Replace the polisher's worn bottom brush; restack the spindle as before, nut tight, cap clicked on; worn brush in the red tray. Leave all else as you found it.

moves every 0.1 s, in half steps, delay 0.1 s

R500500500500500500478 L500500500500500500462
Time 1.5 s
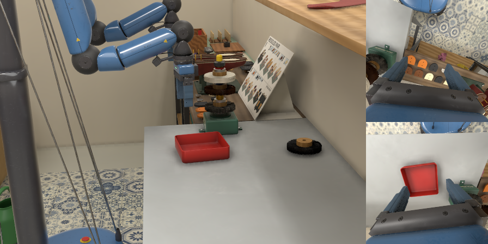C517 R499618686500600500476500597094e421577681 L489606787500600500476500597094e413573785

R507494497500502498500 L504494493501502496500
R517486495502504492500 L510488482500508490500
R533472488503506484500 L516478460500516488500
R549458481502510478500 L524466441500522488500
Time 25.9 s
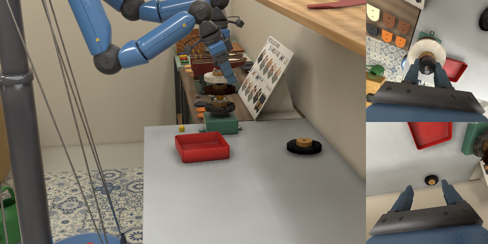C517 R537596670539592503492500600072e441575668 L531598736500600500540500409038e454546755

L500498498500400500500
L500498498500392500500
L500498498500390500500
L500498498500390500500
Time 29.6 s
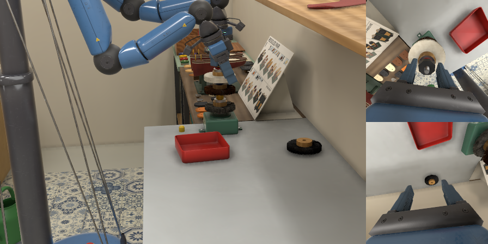C517 R537596670539592503492500600072e441575668 L532598736500600500418500443050e454546755

L498500500500606502500
L500498500500608500500
L500500502500608500500
L498500500500608500500
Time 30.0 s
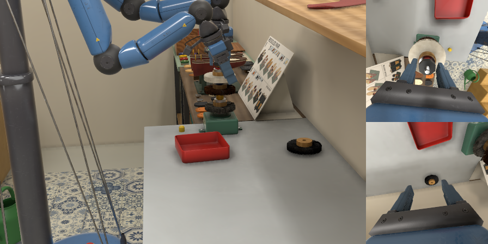C517 R537596670539592503492500600072e441575668 L531598736500600500402500522050e454545755

L498500500500610500500
L500498500500610500500
L500498500500608500500
L500500500500608500500
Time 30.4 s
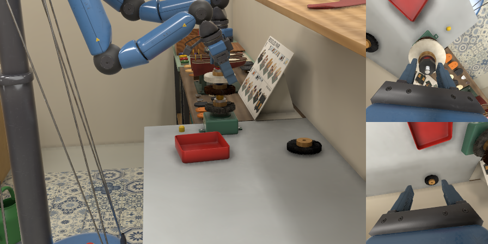C517 R537596670539592503492500600072e441575668 L531598736500600500451500587050e454546755

L500500500500608502500
L500500500500608502500
L500498500500608500500
L498500502500608500500
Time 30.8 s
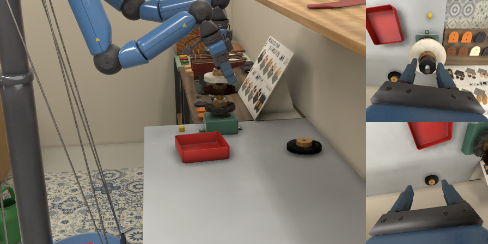C517 R537596670539592503492500600072e441575668 L532598736500600500532500595050e454545755

L498500500500610500500
L500498500500608500500
L500498500500608500500
L500500500500608500500
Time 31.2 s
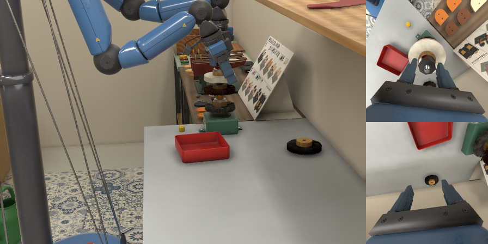C517 R537596670539592503492500600072e441575668 L531598736500600500592500540050e454545755

L500500500500610500500
L500500500500608500500
L498500500500608500500
L498498500500608500500
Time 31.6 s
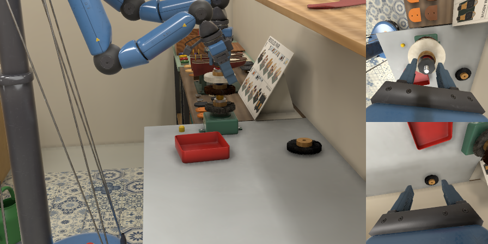C517 R537596670539592503492500600072e441575668 L531598736500600500591500459050e454546755

L500498500500610500500
L500500500500606500500
L500500500500588500500
L500500500500566500500
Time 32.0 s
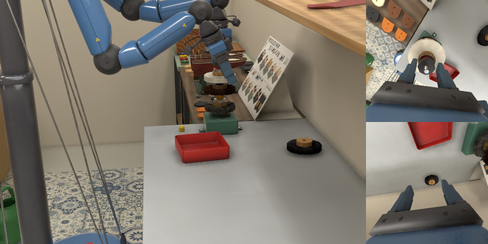C517 R537596670539592503492500600072e441575668 L531598736500600500537500407050e454546755

L500498500500538500500
hold
hold
L498500500500500500460
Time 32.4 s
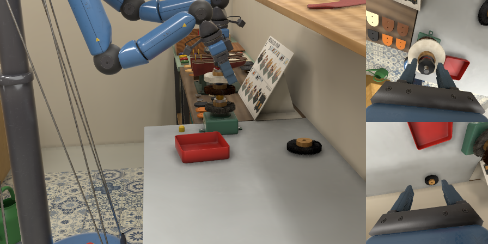C517 R537596670539592503492500600072e441575668 L531598736500600500520500402050e454546755

L498500500500500500460
L500500500500500500460
hold
L500498498498500500461
hold
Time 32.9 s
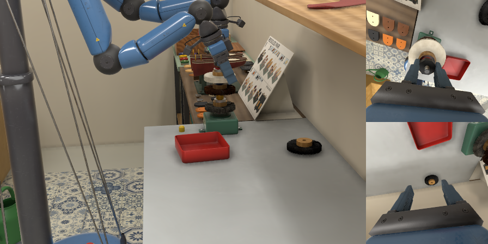C517 R537596670539592503492500600072e441575668 L531598736500600501520501402038e454546755

hold
hold
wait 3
L500498498498472500500
L500498498498442500500
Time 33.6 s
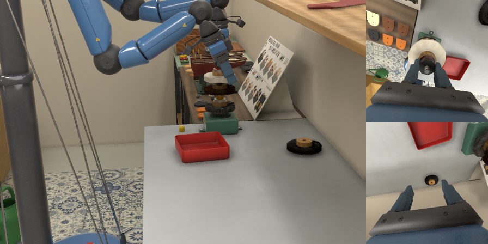C517 R537596670539592503492500600072e441575668 L531598736500600501529501404038e454546755

L500498498498418498500
L500498498498400498500
L500498498500394498500
L500498498500392498500
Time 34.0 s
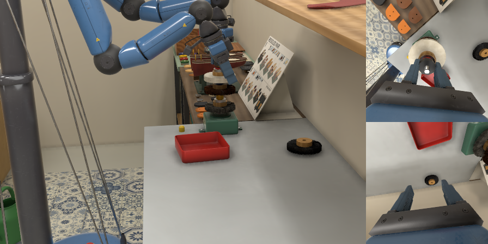C517 R537596670539592503492500600072e441575668 L531598736500600500585501447038e454545755

L500498498500392498500
L500498498500392498500
L500498498500390498500
L500498498500390498500
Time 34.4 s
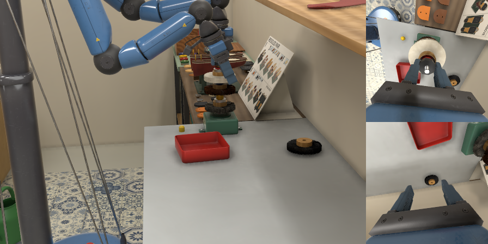C517 R537596670539592503492500600072e441575668 L531598736499600500596501527038e454545755

L500498498500392498500
L500498498502392498500
L500498498502390500500
L500498498502390500500
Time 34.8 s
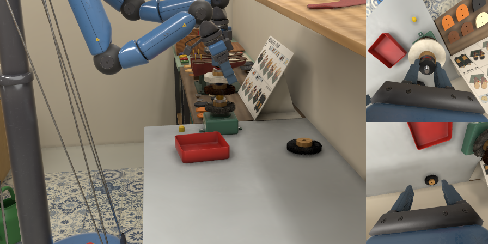C517 R537596671539592503492500600072e441575668 L531598736500600500545501590038e454545755

L500498498502392500500
L500498498502392500500
L500498498502392500500
L500498498502392500500
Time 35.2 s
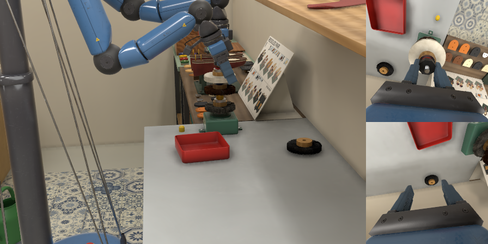C517 R537596670539592503492500600072e441575668 L531597736500600499464501593038e454546755

L500498498502390500500
L500498498502390500500
L500498498500392502500
L500498498500392502500
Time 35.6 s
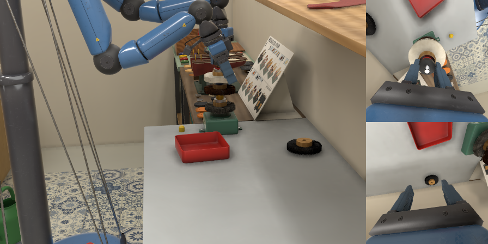C517 R537596670539592503492500600072e441575668 L531597736500600500407500536038e454546755

L500498498500390502500
L500498498500390502500
L500498498500392502500
L500498498500394500500
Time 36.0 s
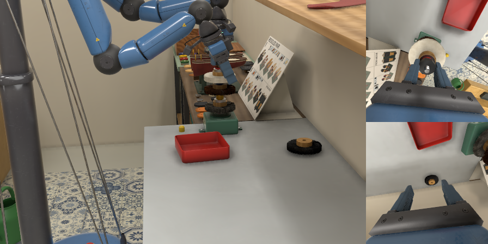C517 R537596670539592503492500600072e441575668 L531597736500600500411500454038e454546755

L500498498500410500500
L500498498498434500512
L500498498500464500500
L500498498500488500500
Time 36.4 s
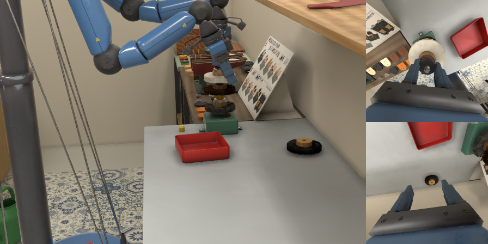C517 R537596670539592503492500600072e441575668 L531597736500600500445500417045e454546755

hold
hold
hold
hold
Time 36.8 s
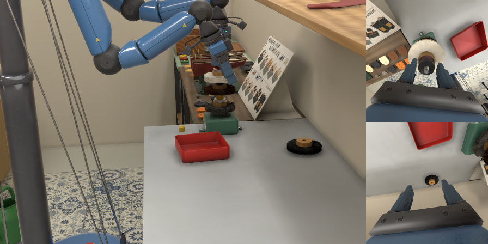C517 R537596670539592503492500600072e441575668 L531597736500600500445500416050e454546755

hold
L500500500500526500500
L500500500500556500500
L500500500500582500500
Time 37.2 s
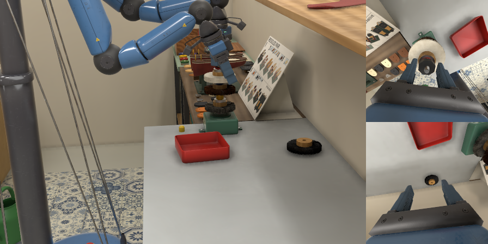C517 R537596670539592503492500600072e441575668 L531597736500600500429500429050e454546755

L498500500500600502500
L498500500500606502500
L500498500500608500500
L500498500500608500500
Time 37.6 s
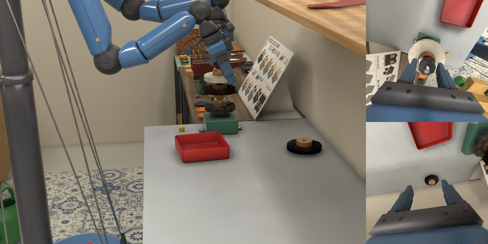C517 R537596670539592503492500600072e441575668 L531597736500600500400500501050e454545755

L498500500500608500500
L498500500500610500500
L500500500500610500500
L500498500500608500500
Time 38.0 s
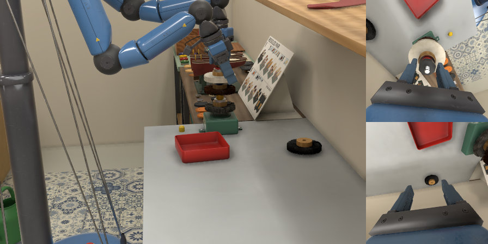C517 R537596670539592503492500600072e441575668 L531597736500600500434500575050e454545755

L500498500500608500500
L500500500500608500500
L500500500500608500500
L498500500500610500500
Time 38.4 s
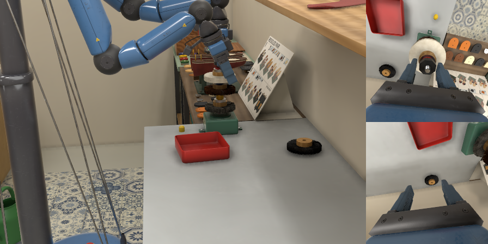C517 R537596670539592503492500600072e441575668 L531597736500600500511500599050e454545755

L498500502500610500500
L500500502500608500500
L500498500500608500500
L500498500500608500500
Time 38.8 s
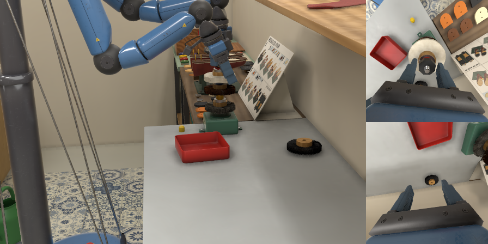C517 R537596670539592503492500600072e441575668 L531597736500600500581500558050e454546755

L500500500500608500500
L500500500500608500500
L500498500500608500500
L500498500500610500500
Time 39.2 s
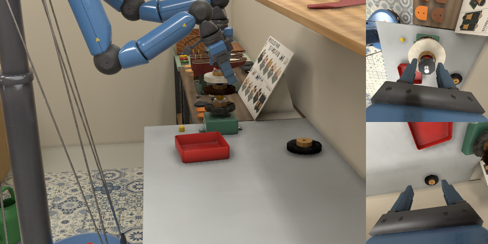C517 R537596670539592503492500600072e441575668 L531597736500600500598500479050e454546755

L498500500500610500500
L498500500500608498500
L500500500500606498500
L500500500500590500500
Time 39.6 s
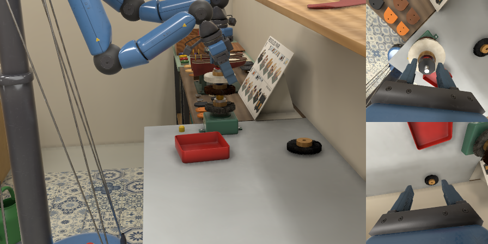C517 R537596670539592503492500600072e441575668 L531597736501600500550500414050e454546755

L500498500500566500500
L500498500500536500500
L500500500500512500500
hold
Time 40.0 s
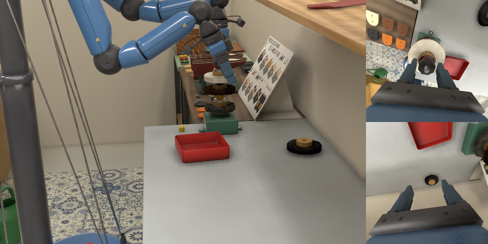C517 R537596670539592503492500600072e441575668 L532597736500600500521500402050e454546755

L498500500500500500460
L498498500500500500460
L500498500500500500460
hold
L500500500500500500460
L500500498500500500490
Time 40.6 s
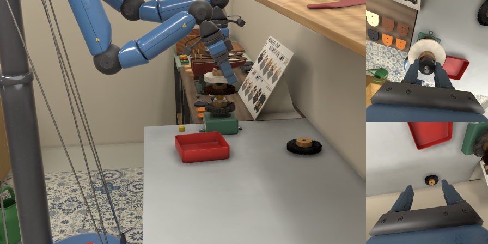C517 R537596670539592503492500600072e441575668 L531597736500600500520500402038e454546755

L500500498500500500490
L500500498500500500490
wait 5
L500500498500472500500
L500500498500442500500
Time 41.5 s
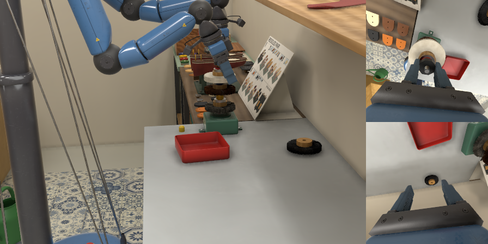C517 R537596670539592503492500600072e441575668 L531597736500600500529500404038e454546755

L500500498500418500500
L500500498500400500500
L500500498500392500500
L500500498500390500500
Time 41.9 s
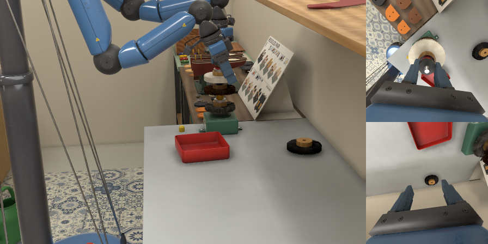C517 R537596670539592503492500600072e441575668 L531597736500600500584500446038e454546755

L500500498500390500500
L500500498500390500500
L500500498500390500500
L500500498500390500500
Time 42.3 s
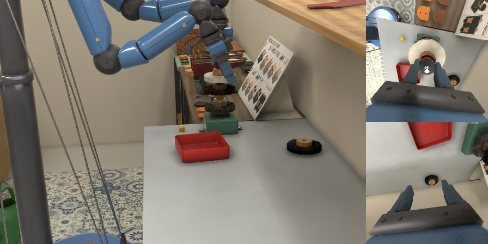C517 R537596670539592503492500600072e441575668 L531597736500600500597500526038e454546755

L500500498500390500500
L500500498500390500500
L500500498500390500500
L500500498500390500500
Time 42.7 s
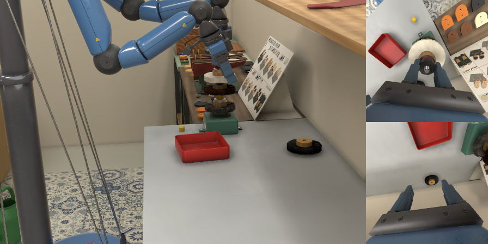C517 R537596670539592503492500600072e441575668 L531597736500600500546500589038e454546755

L500500498500390500500
L500500498500390500500
L500500498500388500500
L500500498500390500500
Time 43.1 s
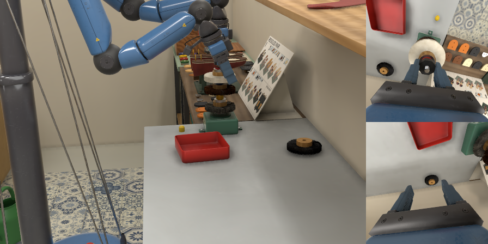C517 R537596670539592503492500600072e441575668 L531597736500600500464500593038e454546755

L500500498500392500500
L500500498500392500500
L500500498500390500500
L500500498500390500500
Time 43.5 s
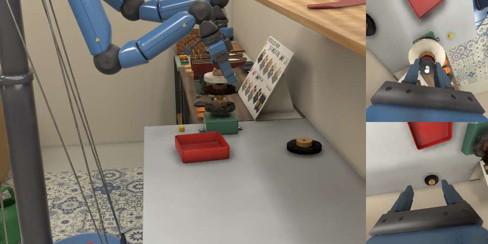C517 R537596670539592503492500600072e441575668 L531597736500600500406500535038e454546755

L500500500500392500500
L500500500500392500500
L500500500500390500500
L500500500500394500500
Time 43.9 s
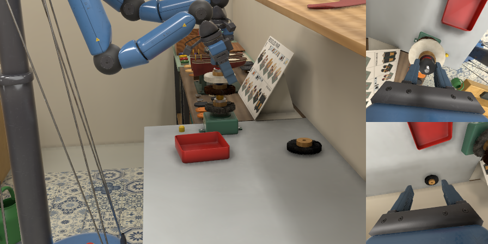C517 R537596670539592503492500600072e441575668 L531597736500600500411500454038e454546755

L500500498500412500500
L500500498500432500512
L500500498500462500500
hold
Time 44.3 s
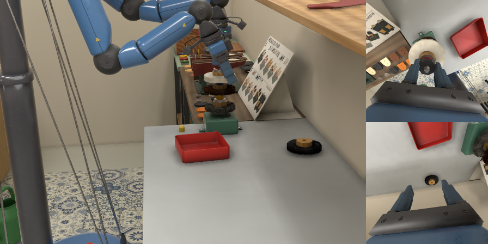C517 R537596670539592503492500600072e441575668 L531597736500600500445500416043e454546755

hold
hold
hold
hold
hold
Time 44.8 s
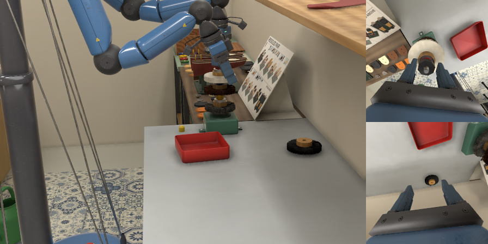C517 R537596670539592503492500600072e441575668 L532597736500600500445500416050e454545755

L498500502500526500500
L498500500500556500500
L500500500500582500500
L500498500500600500500
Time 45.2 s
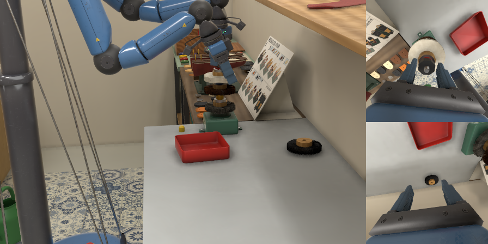C517 R537596670539592503492500600072e441575668 L531597736500600500424500436050e454546755

L500498500500606500500
L500500500500608500500
L500500500500610500500
L498498500500608500500
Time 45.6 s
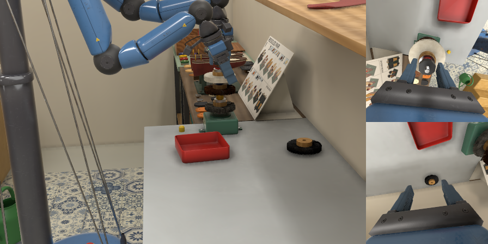C517 R537596670539592503492500600072e441575668 L531597736500600500401500512050e454546755

L498498500500608500500
L500500500500608502500
L500500500500608502500
L500500500500608500500
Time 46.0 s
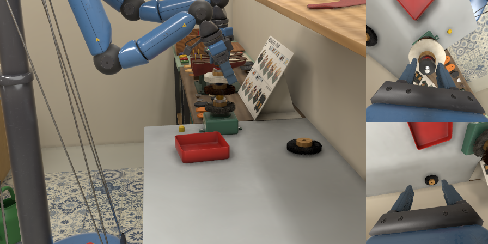C517 R537596670539592503492500600072e441575668 L531597736499600500442500581050e454545755

L500500500500608500500
L500498500500610500500
L498498502500610500500
L498500502500608500500
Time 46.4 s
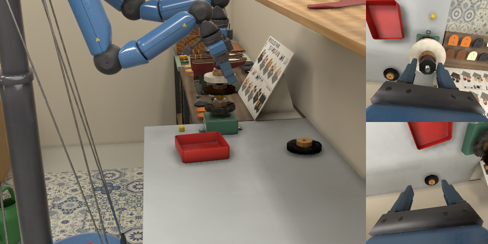C517 R537596670539592503492500600072e441575668 L532597736500600500522500598050e454545755

L500500500500608500500
L500500500500608500500
L500500500500608500500
L500500500500608500500
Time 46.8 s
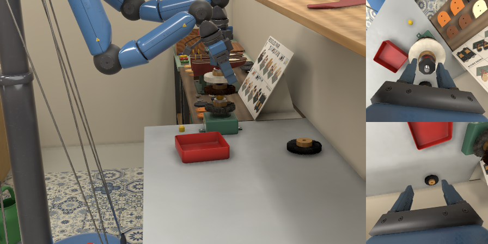C517 R537596670539592503492500600072e441575668 L531597736500600500587500550050e454545755

L500498500500610500500
L498498500500610500500
L498498500500608500500
L500500500500608500500
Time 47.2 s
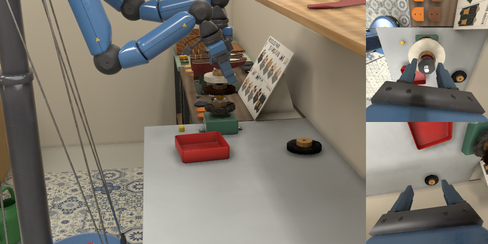C517 R537596670539592503492500600072e441575668 L531597736500600500595500468050e454546755

L500500500500608500500
L500500500500606500500
L500500500500590500500
L500498500500568500500
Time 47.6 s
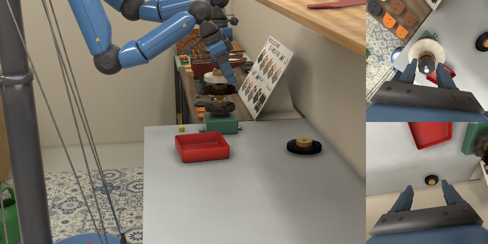C517 R537596670539592503492500600072e441575668 L531597736500600500543500410050e454546755

L498498500500536500500
hold
hold
L500500500500500500460
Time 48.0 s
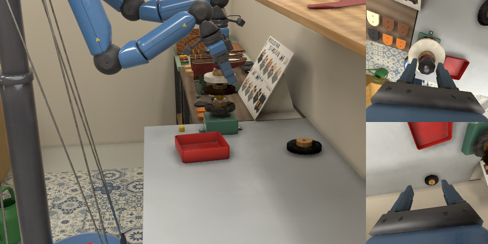C517 R537596670539592503492500600072e441575668 L531597736500600500521500402050e454546755

L500500500500500500460
L500500500500500500460
L500498500500500500460
L500498498498500500490
L500498498498500500490
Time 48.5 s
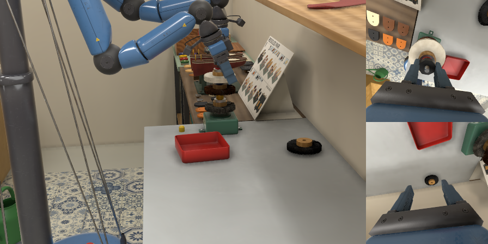C517 R537596670539592503492500600072e441575668 L531597736500600500521500402038e454546755

L500498498500500500490
hold
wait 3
L500498498500474498500
L500498498500444498500
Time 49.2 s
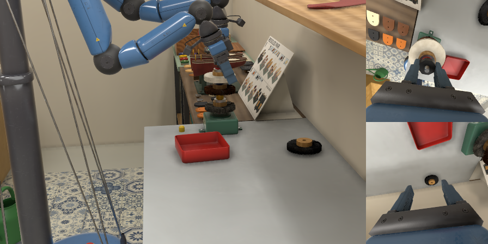C517 R537596670539592503492500600072e441575668 L531597736500600500523500403038e454546755

L500498498500418500500
L500498498500398500500
L500498498500390498500
L500498498500390498500
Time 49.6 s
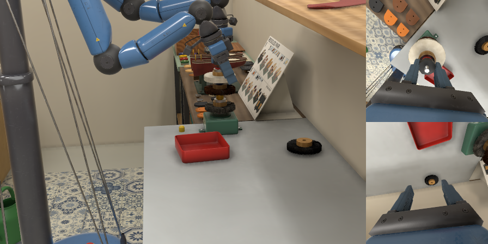C517 R537596670539592503492500600072e441575668 L531597736500600500578500438038e454546755

L500498498500390500500
L500496498500392500500
L500496498500392498500
L500496498500390498500
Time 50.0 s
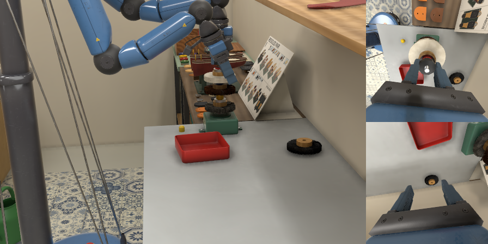C517 R537596670539592503492500600072e441575668 L531597736500600500599500516038e454546755

L500496498500390500500
L500496498500390500500
L500496498502392500500
L500496498502392500500
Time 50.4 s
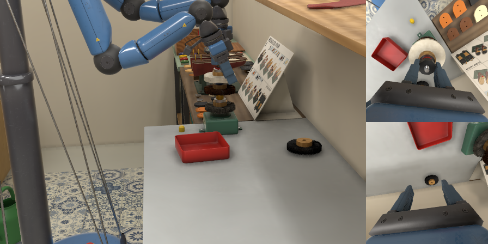C517 R537596670539592503492500600072e441575668 L531597736500600500554500584038e454545755

L500496498502390500500
L500494498502390500500
L500494498502392500500
L500494498502392500500
